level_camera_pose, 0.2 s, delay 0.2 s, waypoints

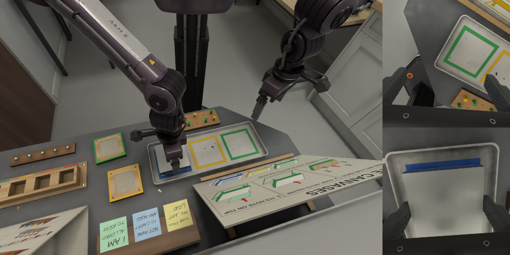R -49 571 279, 0 100 0, -27 0 96, 98. L 245 445 385, 0 100 0, -76 0 -65, 110. Base. Camera 1415, 2 83 56, 100 -2 0
R488643320500600500473500596098 L561611346500600500424500435110 B500500500

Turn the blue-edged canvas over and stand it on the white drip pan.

R488644320501600500473500596110
